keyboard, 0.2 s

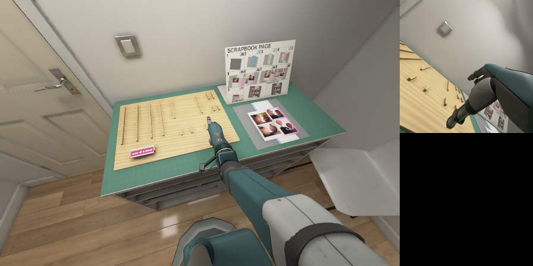R 45 480 349, -11 74 66, -12 -67 73, 72, tips 15 -12 123, 15 105 124, 6 44 74. Base. Head 77 55. Camera 576, 0 82 57, 100 0 0

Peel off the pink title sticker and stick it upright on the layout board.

B -57 0 0.7
